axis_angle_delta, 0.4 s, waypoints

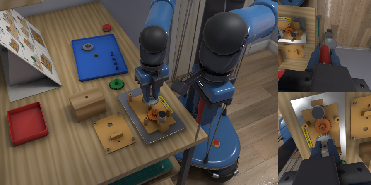R 461 -152 87, 0 0 -100, 72 -69 0, 21. L 613 22 236, 0 0 -100, 77 64 0, 27. Base. Camera 1045 14 723, -66 -23 -72, -34 94 0

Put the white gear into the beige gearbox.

right position: 0.0 0.0 -0.2; rotation: 0.52 -0.83 -0.20 0.1; gripper: 0.0
left position: 0.0 0.0 0.0; gripper: 0.0
base: 0.0 0.0 0.0
